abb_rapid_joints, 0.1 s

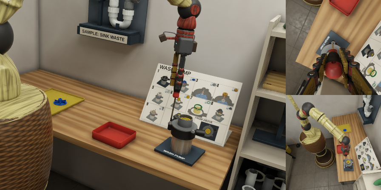R joints 47 22 27 77 0 55 16, 471 -465 300, -1 0 -100, 89 46 0, 30. Torso joints 309. Base. Camera -635 -738 666, 88 32 -36, 38 -92 11
MoveAbsJ [46.6,21.5,26.6,77.3,-0.1,54.8,16.3], vmax, fine, tool0;
g_MoveTo 30.2;
Set_torso [308.8];
Set_base [0.0,0.0,0.0];

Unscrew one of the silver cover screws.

MoveAbsJ [46.8,21.6,26.6,77.2,0.3,54.7,45.8], vmax, fine, tool0;
g_MoveTo 21.0;
